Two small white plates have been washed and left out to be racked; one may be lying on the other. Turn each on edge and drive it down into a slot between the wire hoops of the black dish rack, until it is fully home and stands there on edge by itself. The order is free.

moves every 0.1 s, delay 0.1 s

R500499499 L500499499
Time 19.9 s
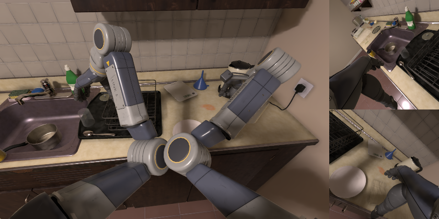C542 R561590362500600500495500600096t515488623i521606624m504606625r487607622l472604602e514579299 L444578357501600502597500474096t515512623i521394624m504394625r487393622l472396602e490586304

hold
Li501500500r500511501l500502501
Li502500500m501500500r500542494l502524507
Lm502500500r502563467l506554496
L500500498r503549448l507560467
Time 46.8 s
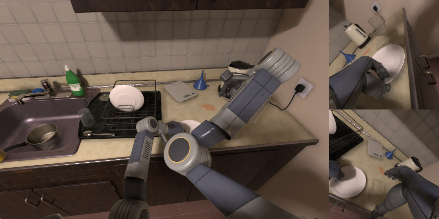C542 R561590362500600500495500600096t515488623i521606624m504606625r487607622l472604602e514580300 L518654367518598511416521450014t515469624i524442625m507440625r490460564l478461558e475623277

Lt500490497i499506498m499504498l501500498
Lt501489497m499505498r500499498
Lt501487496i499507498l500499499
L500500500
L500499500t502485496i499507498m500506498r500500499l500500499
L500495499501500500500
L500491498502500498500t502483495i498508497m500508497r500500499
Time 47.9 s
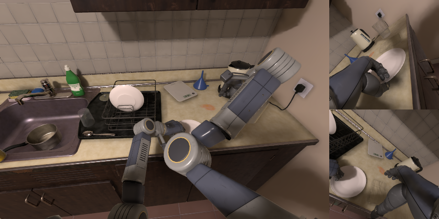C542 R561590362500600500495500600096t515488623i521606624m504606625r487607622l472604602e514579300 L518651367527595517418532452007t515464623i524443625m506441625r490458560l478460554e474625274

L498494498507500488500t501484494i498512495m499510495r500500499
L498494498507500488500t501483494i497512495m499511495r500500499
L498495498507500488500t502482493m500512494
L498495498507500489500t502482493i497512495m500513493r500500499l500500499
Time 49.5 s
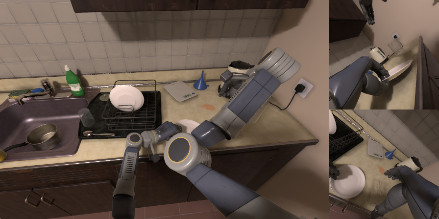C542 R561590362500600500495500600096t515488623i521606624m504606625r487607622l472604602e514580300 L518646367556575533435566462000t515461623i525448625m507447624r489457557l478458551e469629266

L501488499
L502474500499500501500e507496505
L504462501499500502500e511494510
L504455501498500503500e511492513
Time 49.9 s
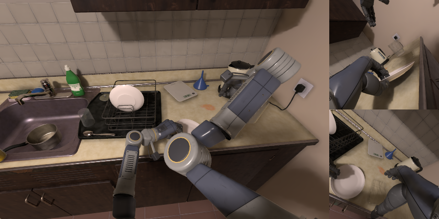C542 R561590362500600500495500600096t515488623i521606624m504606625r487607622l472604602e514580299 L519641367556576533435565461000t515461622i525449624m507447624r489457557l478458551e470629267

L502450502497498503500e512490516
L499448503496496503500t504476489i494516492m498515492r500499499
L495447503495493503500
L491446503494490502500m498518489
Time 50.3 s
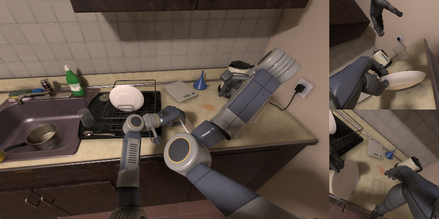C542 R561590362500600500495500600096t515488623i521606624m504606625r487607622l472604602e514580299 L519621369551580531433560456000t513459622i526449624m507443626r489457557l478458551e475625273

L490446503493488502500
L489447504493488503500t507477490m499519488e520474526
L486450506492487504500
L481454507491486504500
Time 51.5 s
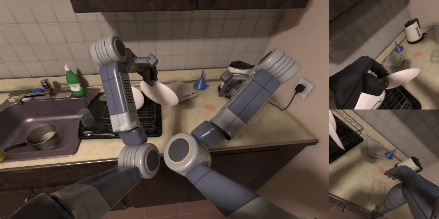C542 R561590362500600500495500600096t515488623i521606624m504606625r487607622l472604602e514580299 L486577381517597515467520408000t514460622i524448625m505446625r490457556l478458551e482593306

L456499515490487505500
L456499514491486505500
L456499514491486506500i497520490m498512492
L459499513491487506500
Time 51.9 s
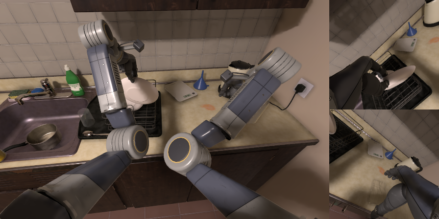C542 R561590362500600500495500600096t515488623i521606624m504606625r487607622l472604602e514579299 L466577388507600502487503401000t515460623i522447625m508447624r490457556l478458551e473584314

L469499510493490504500
L480499506496494503500
L491498501
L499498499
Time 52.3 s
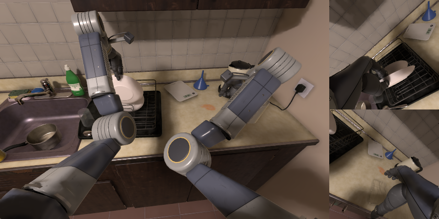C542 R561590362500600500495500600096t515488623i521606624m504606625r487607622l472604602e514579299 L451578393501600491502491400000t516460623i523448625m509447624r490457556l478458551e465577318

hold
hold
hold
L500498498500499500500
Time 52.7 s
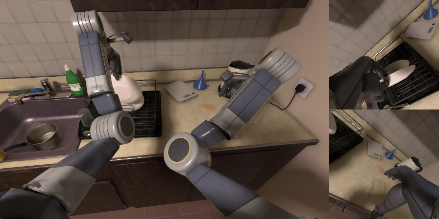C542 R561590362500600500495500600096t515488623i521606624m504606625r487607622l472604602e514579299 L450578393500600491502491400000t516460623i523448625m509447624r490457556l478458551e465577319

L500502497
L499510494500498499500
L498517492501497498500
L498520492501497498500
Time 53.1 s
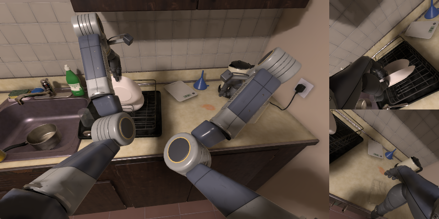C542 R561590362500600500495500600096t515488623i521606624m504606625r487607622l472604602e514579299 L450580393501600491504491401000t516460623i523448625m509447624r490457556l478458551e465579318

L499519495500498498500
L499516498
L500513503
L500511510
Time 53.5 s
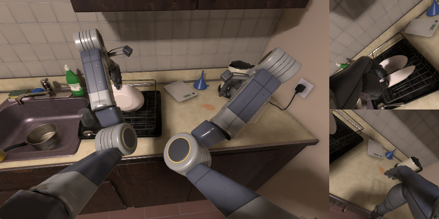C542 R561590362500600500495500600096t515488623i521606624m504606625r487607622l472604602e514579299 L449589391504600491507491401000t516460623i523448625m509447624r490457556l478458551e466587315

L499510514
L499509516
L500509515
L500511513t505477490m496513493
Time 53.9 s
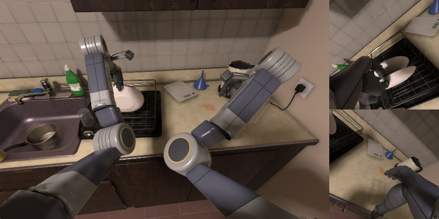C542 R561590362500600500495500600096t515488623i521606624m504606625r487607622l472604602e514579299 L449594397504600491507491401000t516460623i523448625m509447624r490457556l478458551e464586316

L500514510
L500516507
L499517503
L499516501
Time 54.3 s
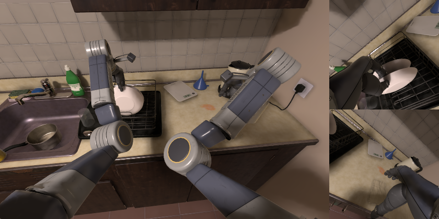C542 R561590362500600500495500600096t515488623i521606624m504606625r487607622l472604602e514580300 L449600403504600491507491401000t516461623i523448625m509448624r490457556l478458551e462586317

L500514500
L500513498
L500512497e504506496
L501513497
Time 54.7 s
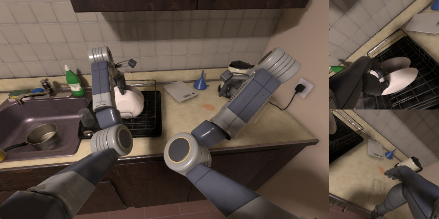C542 R561590362500600500495500600096t515488623i521606624m504606625r487607622l472604602e514579300 L449605404504600492507491401000t516461623i523448625m509447624r490457556l478458551e462589316

L501515497
Lt503473486i497516492m496511493
L500515499498500500500
hold
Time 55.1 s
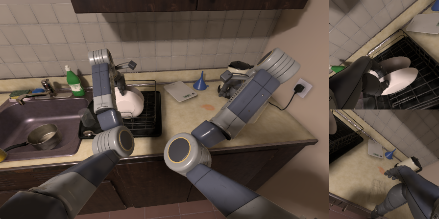C542 R561590363500600500495500600096t515488623i521606624m504606625r487607622l472604602e514580301 L449606404504600493507493401000t515460622i521447625m507447624r490457556l478458551e463589317

hold
L500508497t504487495i503511495m502507496
L500502497t501500500i501500500m501500500
L500501498t500501500i499499500m500499500
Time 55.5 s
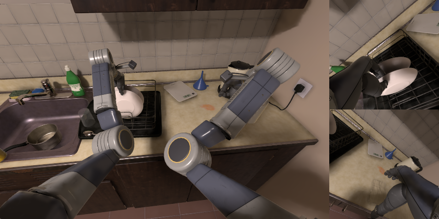C542 R561590363500600500495500600096t515488623i521606624m504606625r487607622l472604602e514580300 L449606404504600493508492401000t512459621i518447625m503446624r490457556l478458551e463589316

Lt500502500i498498500m499498500
Lt500503500i499497500m499497500
L501498497t501509501i499490500m500491500r500501502l500501501
L500487498t502512502i502490500m502491501r500502506l500500503
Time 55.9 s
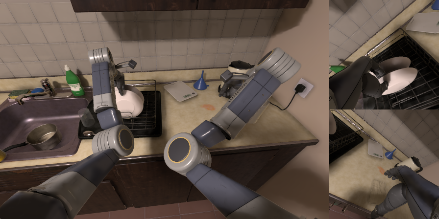C542 R561590362500600500495500600096t515488623i521606624m504606625r487607622l472604602e514580299 L449606403504600491508491401004t512463622i517444625m503443624r490457556l478458551e463589315

L500477497501500501500t503512502i504492500m502493501r500501504l500501504
L501474489507500501500t502506502m503497501r501503504
L503477479513500502500t501500501i504499500r500502504l501502504
L504481473516500503500m501499500
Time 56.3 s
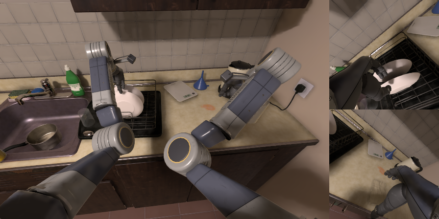C542 R561590362500600500495500600096t515488623i521606624m504606625r487607622l472604602e514580299 L449598402503600496508496400027t515476624i520434625m505434625r490459561l478459555e464588315

L504484472517500503500i502500500r500500502l501501503
L503486472517500503500t500499500r500499502
L502487474517500503500
L501491480513500502500l500500501
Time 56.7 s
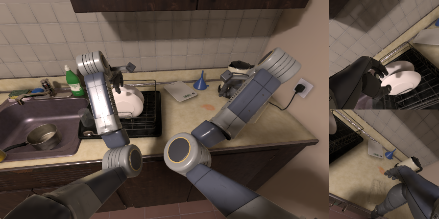C542 R561590362500600500495500600096t515488623i521606624m504606625r487607622l472604602e514580300 L450590391499598522507522403026t515474624i523434625m506433625r490460565l479461559e470602306

L501494486508500501500
L501496493504500501500
hold
hold
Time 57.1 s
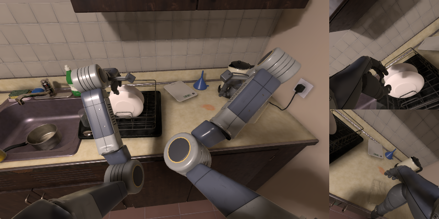C542 R561590362500600500495500600096t515488623i521606624m504606625r487607622l472604602e514580300 L450587386497593536507536407025t515474624i523434625m506433625r490460566l479461560e471609300

L500500499
hold
hold
hold
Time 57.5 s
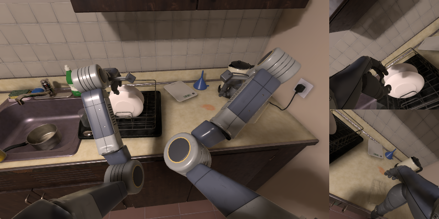C542 R561590362500600500495500600096t515488623i521606624m504606625r487607622l472604602e514580299 L450587386497593536507536407025t515474624i523434625m506433625r490460566l479461560e470609299

hold
hold
hold
hold
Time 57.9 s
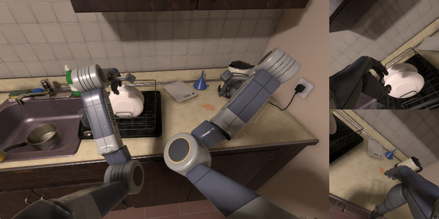C542 R561590362500600500495500600096t515488623i521606624m504606625r487607622l472604602e514580299 L450587386497593536507536407025t515474624i523434625m506433625r490460566l479461560e470609300

hold
hold
hold
hold
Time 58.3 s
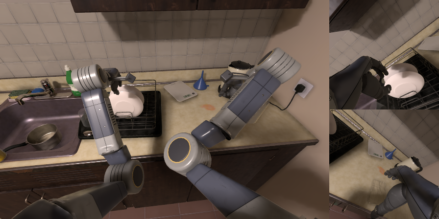C542 R561590362500600500495500600096t515488623i521606624m504606625r487607622l472604602e514580299 L450587386497593536507536407025t515474624i523434625m506433625r490460566l479461560e470609300

done
